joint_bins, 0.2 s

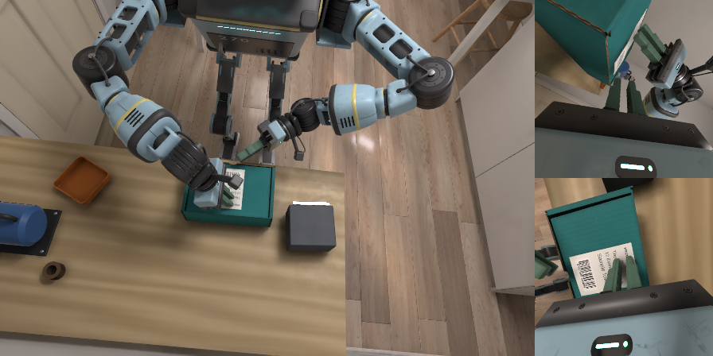R joints 126 16 -88 70 -76 74 -39, 619 -3 95, 3 40 -92, 100 2 4, 10. L joints 137 40 -127 132 -28 -41 44, 499 19 110, 61 -77 -19, 30 1 95, 12. Torso joints 301. Base. Camera 894 60 888, -40 4 -92, -8 99 8

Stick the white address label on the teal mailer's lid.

127 128 128 128 128 127 128 23 138 147 126 139 130 139 124 28 130 128 128 128
